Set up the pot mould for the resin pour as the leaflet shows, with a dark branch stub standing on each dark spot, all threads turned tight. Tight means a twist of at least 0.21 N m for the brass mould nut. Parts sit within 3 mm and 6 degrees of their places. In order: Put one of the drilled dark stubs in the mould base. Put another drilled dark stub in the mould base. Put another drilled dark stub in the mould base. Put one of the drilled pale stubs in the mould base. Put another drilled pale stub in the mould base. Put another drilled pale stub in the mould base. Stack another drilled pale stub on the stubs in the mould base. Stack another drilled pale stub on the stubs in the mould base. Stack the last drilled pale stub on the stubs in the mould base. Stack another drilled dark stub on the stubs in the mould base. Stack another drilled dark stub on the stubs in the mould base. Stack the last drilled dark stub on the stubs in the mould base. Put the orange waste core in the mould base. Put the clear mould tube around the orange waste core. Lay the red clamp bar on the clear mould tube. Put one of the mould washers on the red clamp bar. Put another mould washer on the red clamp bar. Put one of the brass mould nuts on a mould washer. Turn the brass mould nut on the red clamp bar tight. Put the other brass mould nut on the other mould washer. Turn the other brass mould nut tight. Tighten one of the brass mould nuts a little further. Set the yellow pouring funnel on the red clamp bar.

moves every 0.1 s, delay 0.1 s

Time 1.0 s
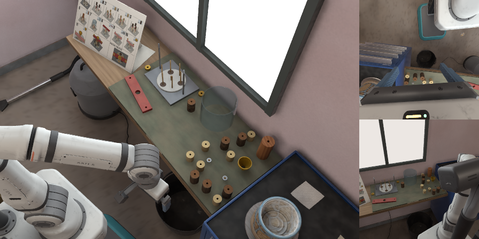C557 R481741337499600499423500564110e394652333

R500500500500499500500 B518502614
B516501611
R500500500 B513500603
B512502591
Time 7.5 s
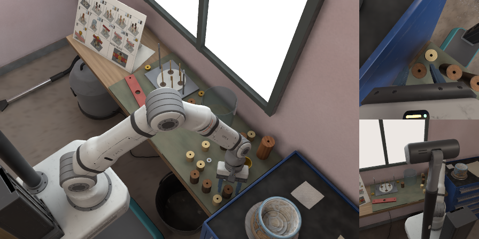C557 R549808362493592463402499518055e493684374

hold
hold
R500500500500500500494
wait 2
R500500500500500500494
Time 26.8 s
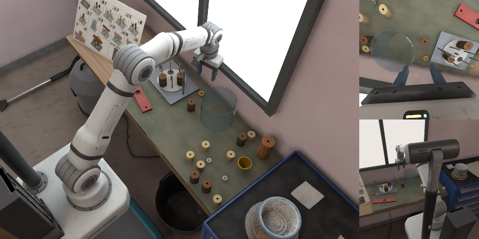C557 R535769471500600499419501558056e471681411

R541504446500515500500
R540508446500517500500
R539513447499519500500
R538518448499520500500
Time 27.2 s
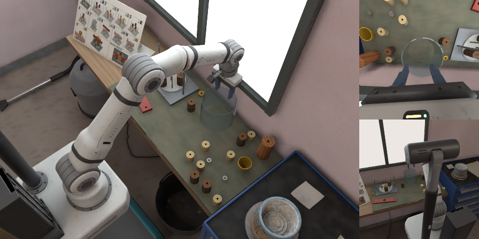C557 R551771450500600499432500573056e479681401

R536525450500521499500
R533534453500520499500
R526540462500517500500
R517542473499513500500
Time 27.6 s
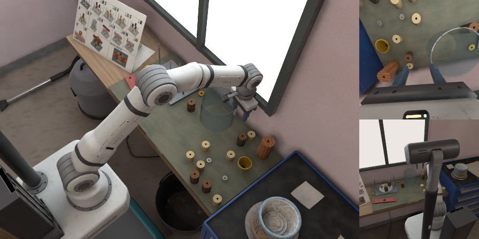C557 R563779432500600499452500588056e488685393

R509536484499508499500
R504526492500503499500
R501515497
hold
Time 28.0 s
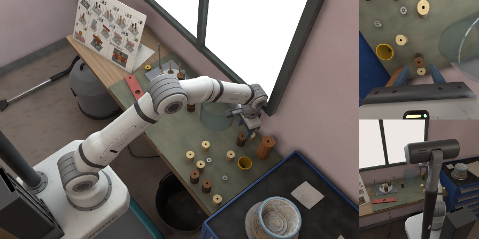C557 R570795422500600499467501594056e495692391

hold
hold
R500500500
hold
hold
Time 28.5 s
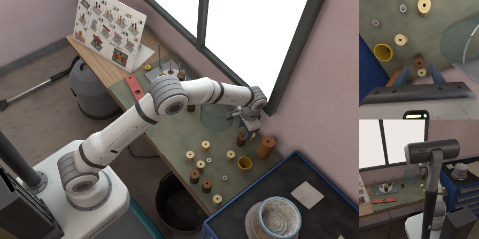C557 R570797422500600499466501594056e495692391

hold
R500508500
R500517500
R500525500500500501500
R500525500
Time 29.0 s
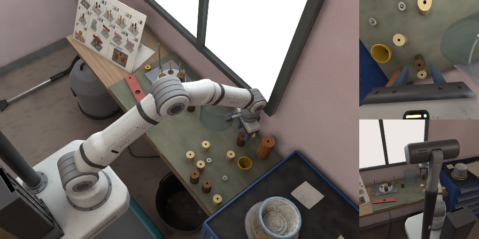C557 R570801422500600499466501594056e496694392

R500521500
R500515500
R500509500
R500505500
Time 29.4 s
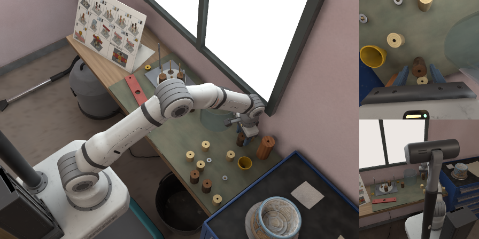C557 R570808422499600499466500594056e499698393

hold
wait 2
R500499500500500500494
hold
hold
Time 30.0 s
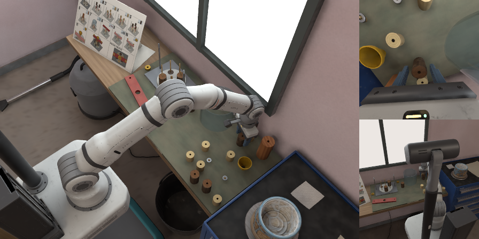C557 R570810422499600499466500594056e499699393

R500500500500500500494
R500500500500500500494
R500500500500500500494
R500500500500500500494
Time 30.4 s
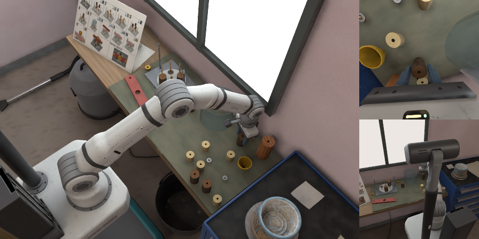C557 R570810422499600499466500594040e499699393

R499500500500500500494
R499500500500500500494
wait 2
R500500500500500500494
R500494500
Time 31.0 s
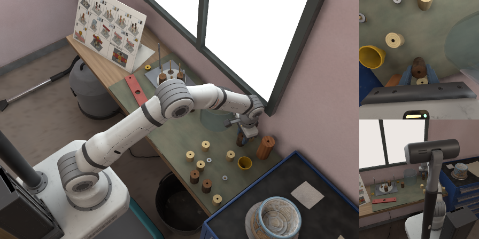C557 R570810422499600499466501594036e499699393

R500484500
R499468499
R498453499
R493443501
